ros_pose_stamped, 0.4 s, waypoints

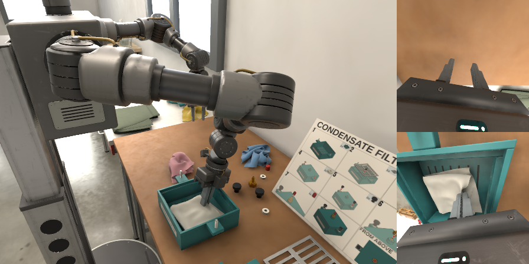R 350 -265 859, -31 -6 -95, 93 21 -31, 2. L 545 220 907, -1 0 -100, -98 17 1, 40. Base. Camera 81 -813 1454, 36 80 -48, 91 -41 0
right_pose: {position: {x: 0.3504, y: -0.2648, z: 0.8595}, orientation: {x: -0.617, y: -0.771, z: 0.122, w: 0.101}}
right_gripper: {position: 0.0023}
left_pose: {position: {x: 0.5447, y: 0.2202, z: 0.9074}, orientation: {x: 0.643, y: -0.766, z: -0.001, w: 0.004}}
left_gripper: {position: 0.0398}
base: {forward: 0.0000, left: 0.0000, turn_left: 0.000}

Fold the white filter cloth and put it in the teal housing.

right_pose: {position: {x: 0.3533, y: -0.2583, z: 0.8593}, orientation: {x: -0.618, y: -0.770, z: 0.125, w: 0.099}}
right_gripper: {position: 0.0000}
left_pose: {position: {x: 0.5443, y: 0.2199, z: 0.9069}, orientation: {x: 0.643, y: -0.766, z: -0.001, w: 0.004}}
base: {forward: -0.0001, left: 0.0000, turn_left: 0.000}
